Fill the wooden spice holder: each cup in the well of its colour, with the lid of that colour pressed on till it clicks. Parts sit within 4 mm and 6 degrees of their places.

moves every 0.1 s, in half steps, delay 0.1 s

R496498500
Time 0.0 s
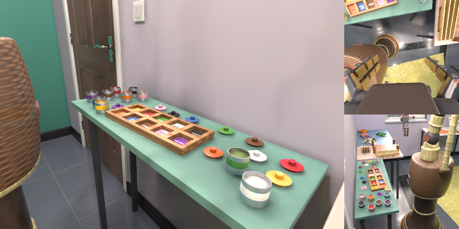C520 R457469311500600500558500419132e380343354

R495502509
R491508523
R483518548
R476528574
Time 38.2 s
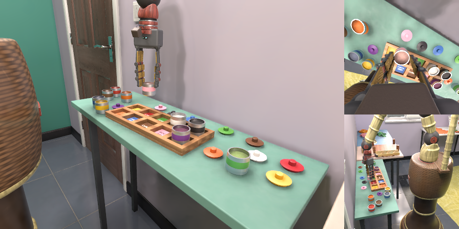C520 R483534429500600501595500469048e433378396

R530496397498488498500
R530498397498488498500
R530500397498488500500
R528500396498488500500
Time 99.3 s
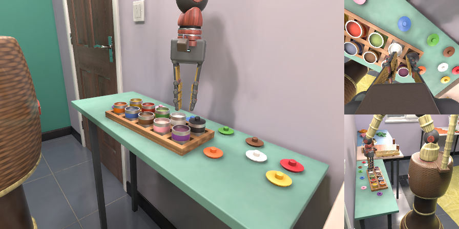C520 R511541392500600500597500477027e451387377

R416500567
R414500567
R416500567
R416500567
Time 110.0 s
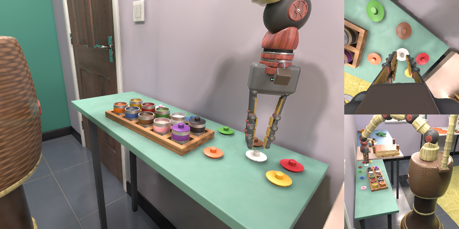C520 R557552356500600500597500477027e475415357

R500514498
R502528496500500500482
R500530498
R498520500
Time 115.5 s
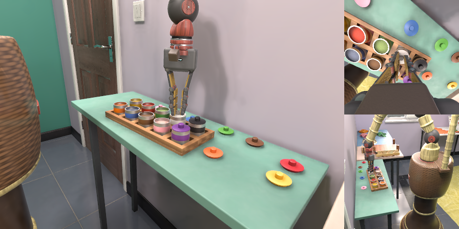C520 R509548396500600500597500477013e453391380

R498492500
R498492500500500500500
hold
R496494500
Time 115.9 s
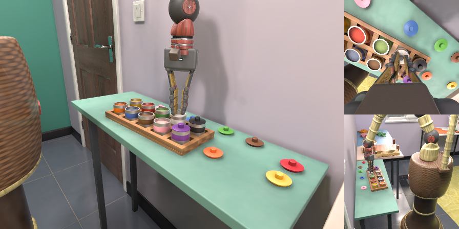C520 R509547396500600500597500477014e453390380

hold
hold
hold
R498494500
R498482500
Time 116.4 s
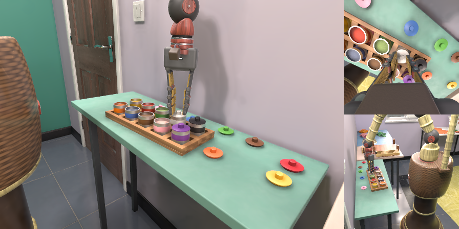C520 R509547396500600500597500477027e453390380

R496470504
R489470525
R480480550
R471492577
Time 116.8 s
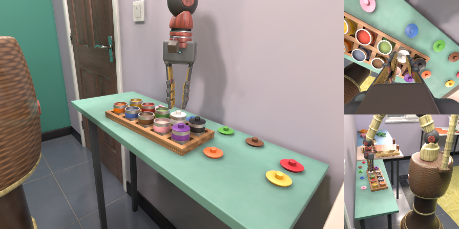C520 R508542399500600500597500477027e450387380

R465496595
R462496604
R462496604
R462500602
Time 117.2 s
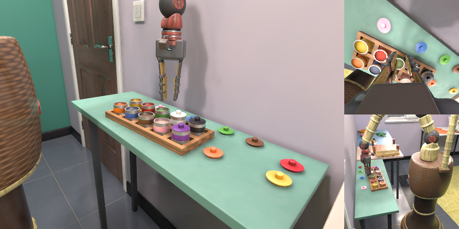C520 R501542420500600499597500477027e446387391

R463508600
R465524593
R471538577
R481542546
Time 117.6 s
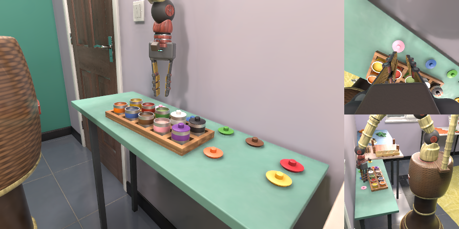C520 R493546441500600499597499477027e442390404

R492534519
R498518502
R500504496
hold
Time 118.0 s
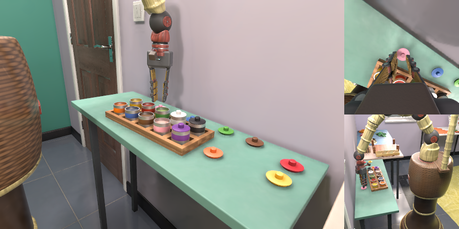C520 R492552445500600499597500477027e443396409

hold
R498498498
hold
R500498496
R501498494
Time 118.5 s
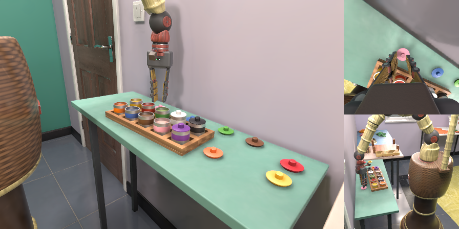C520 R492553445500600500597500477027e443397409

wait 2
R500496498
hold
R502504498
R504518496
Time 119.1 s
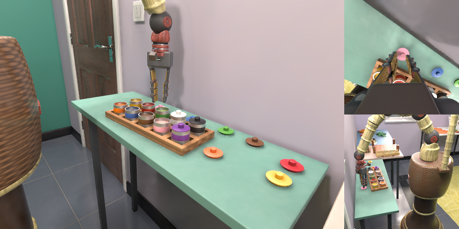C520 R492553445500600500597500477027e444397409

R502528496500500500483
R500526498
R500516498
hold
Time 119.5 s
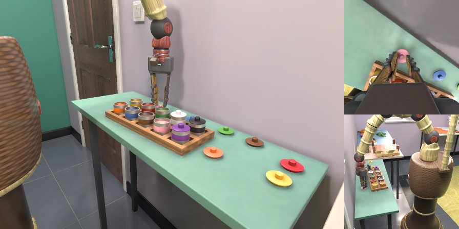C520 R493558445500600500597500477027e446401410

hold
hold
hold
hold
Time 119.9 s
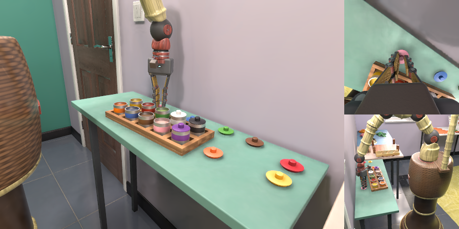C520 R493559445500600500597500477014e446401410

R500496498500500500495
hold
hold
hold
hold
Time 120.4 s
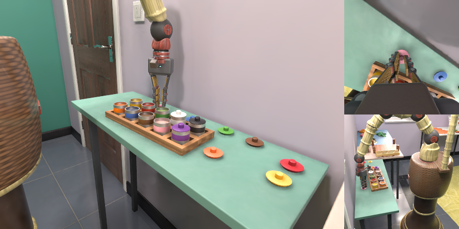C520 R493559445500600500597500477014e446401410

hold
R500496498
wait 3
R498480496
R499462492
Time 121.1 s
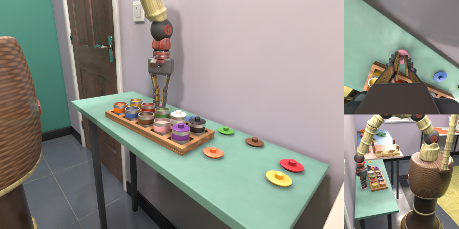C520 R493559445500600500597500477014e446401410

R502436480
R502420464
R503418440
R503432418
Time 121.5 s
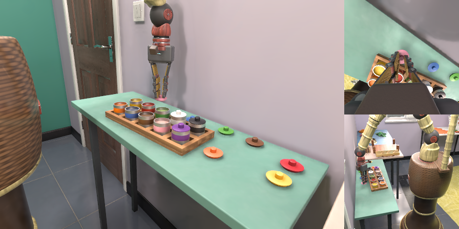C520 R493545440501600500597499477014e442392405

R505450402
R506466394
R506480390
R506490388
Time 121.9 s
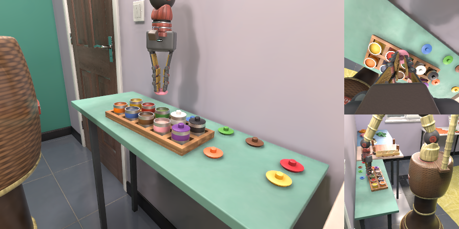C520 R494535419500600501597500477014e440381392

R505496388
R504500390
R504504394
R503508402
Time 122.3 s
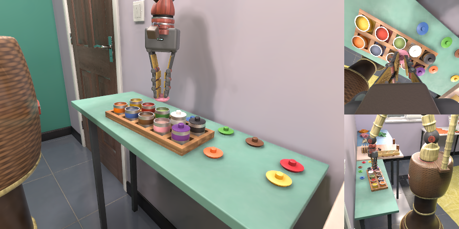C520 R496535396500600501597500477014e441378379

R502514430
R501516458
R498512482
hold
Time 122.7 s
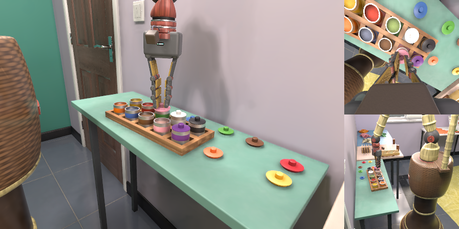C520 R496538382500600500597500477014e443379372

R498496500
hold
hold
hold
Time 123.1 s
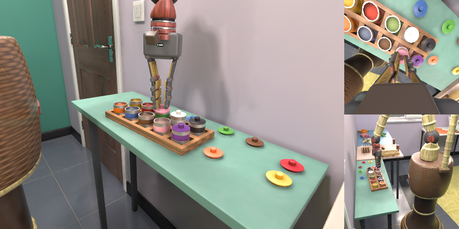C520 R496538382500600500597500477014e443379371

R498498502
R498498504
hold
hold
hold
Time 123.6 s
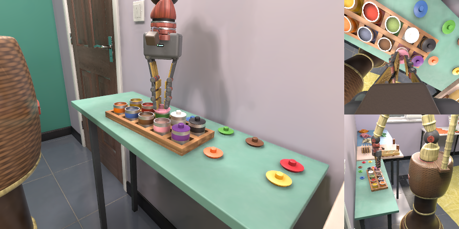C520 R496539383500600500597500477014e443379372

R498512500
R500526500
R500532500
R500530500
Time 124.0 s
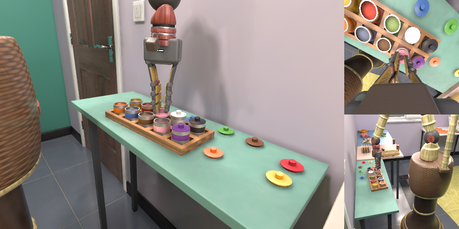C520 R497542383500600500597500477014e445381372

R494526499
R494518499
R494514499
R492516499
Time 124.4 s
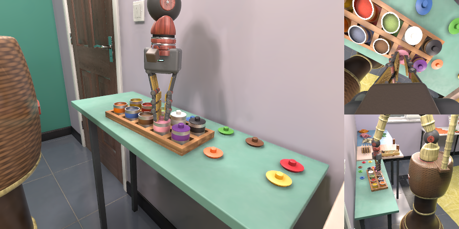C520 R497547383500600500597500477014e448385373

R492516499
hold
hold
R494504499
R496496500500500502513
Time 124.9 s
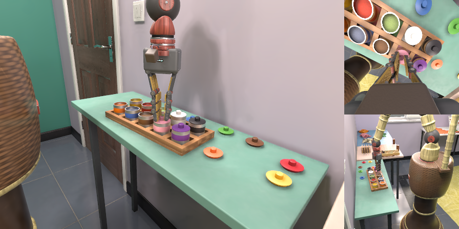C520 R497548383501600500597499477013e448386373

R498494500
hold
R496494500
hold
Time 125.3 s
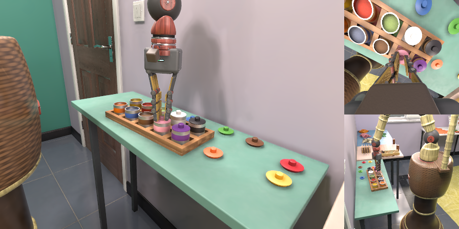C520 R497547383500600500597500477016e448385373

hold
R498494500
R498480500
R502468500
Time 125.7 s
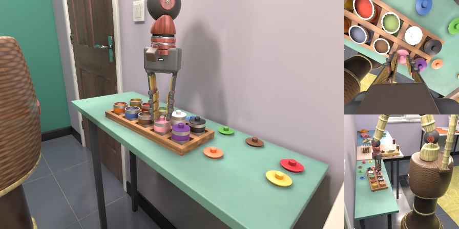C520 R496547383500600500597500477027e448385373

R522468504500504500500
R545476511502508500500
R579484517502516500500
R598492519502524500500
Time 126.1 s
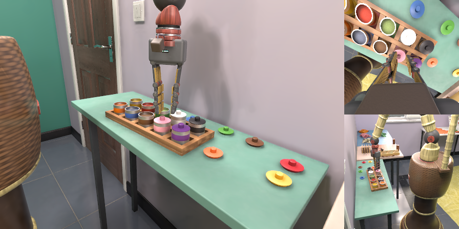C520 R501541384500600500597500474027e447383372

R608496522502530498500
R608496522504534496500
R606500522504532496500
R602508521502530496500
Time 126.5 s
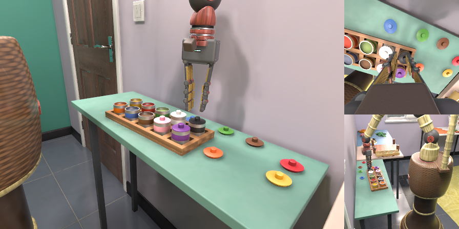C520 R524541388500600502589501455027e457391373

R592526520502524496500
R577544517502516496500
R545548509500510496500
R518538504
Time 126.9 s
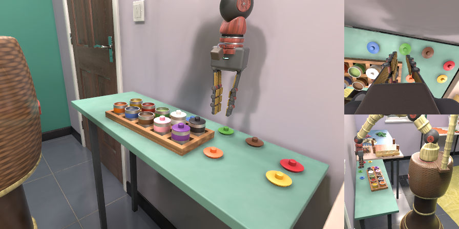C520 R544547392501600504580501440027e468405375

R500516500
hold
hold
R498498500
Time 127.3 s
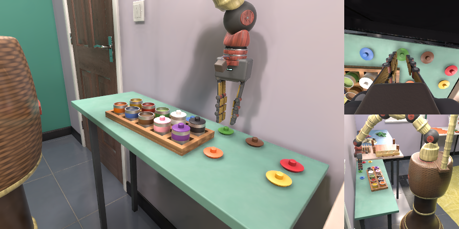C520 R547552393503600503579500438027e470410376

R498502500
R500512500
R500524500500500500481
R498528500
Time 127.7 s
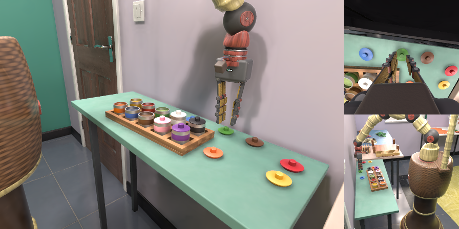C520 R547554393503600503579500438027e470411376

R498522500
R496510500
hold
hold
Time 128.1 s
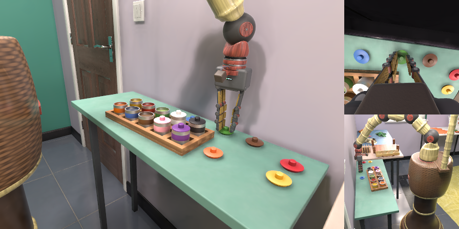C520 R548559393503600503579500438024e472415376

R498496500
hold
hold
R496480502
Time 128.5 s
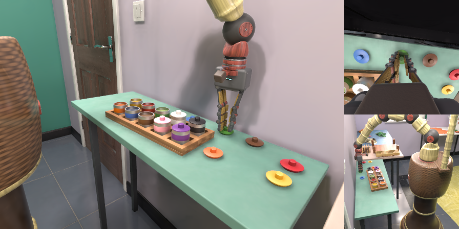C520 R547559393503600503579500438014e472415376

R492458501
R479428506
R461412510
R437414519
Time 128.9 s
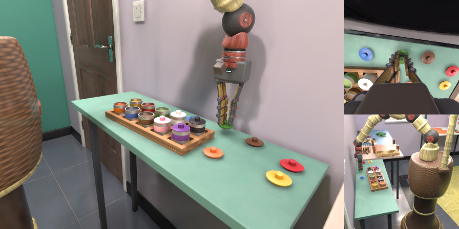C520 R546551393503600504579500438013e469408376

R415430525
R400452531
R392470532
R388486532
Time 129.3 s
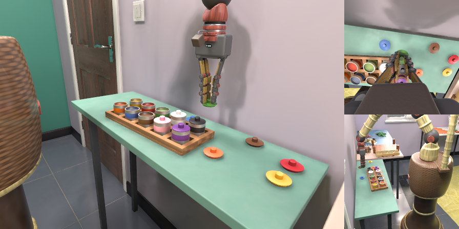C520 R530537398504600503579499438013e457391378

R388494532
R390502532
R400506529
R425512520
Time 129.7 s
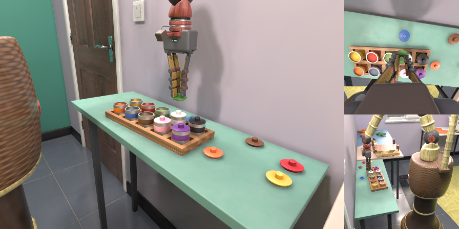C520 R507536405504600503579499438013e445382382

R454516511
R481510504
hold
hold
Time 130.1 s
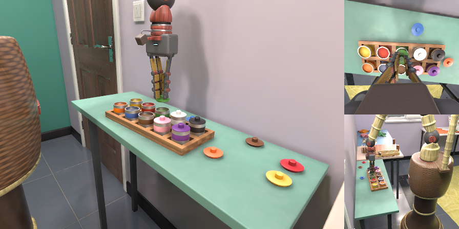C520 R496539408503600503579499438013e441381384

hold
hold
hold
R498512500
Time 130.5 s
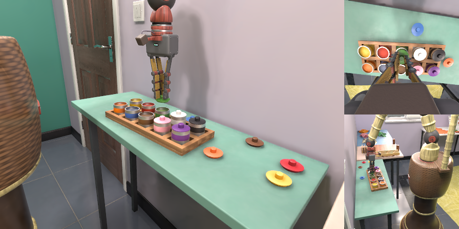C520 R496539408503600503579500438013e441381384

R500526500
R498532500
R500528500
R498524498
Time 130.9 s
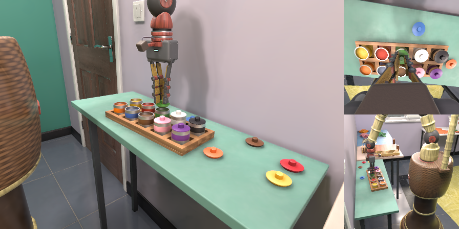C520 R496544408503600503579500438013e444384386

R496518498
R492516497
R492516497
R492516497
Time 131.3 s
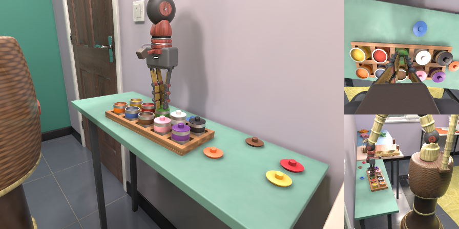C520 R496547408503600503579499438013e446387386

hold
hold
R494506497
R496496498500500502514
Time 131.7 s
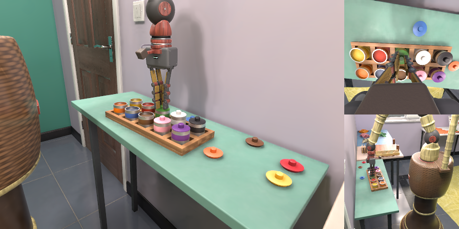C520 R496548408504600503579499438013e446387386

R498494498
hold
hold
hold
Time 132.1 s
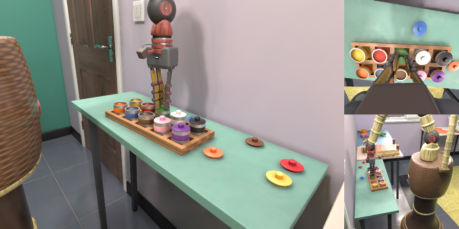C520 R496547408503600503579500438023e446387386

hold
R498494500
R498482500
R500468498
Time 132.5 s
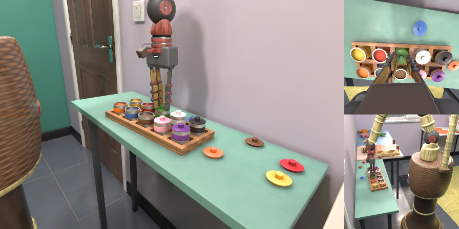C520 R496547408503600503579500438027e445386386

R517466490
R538474480
R568488467
R587498457
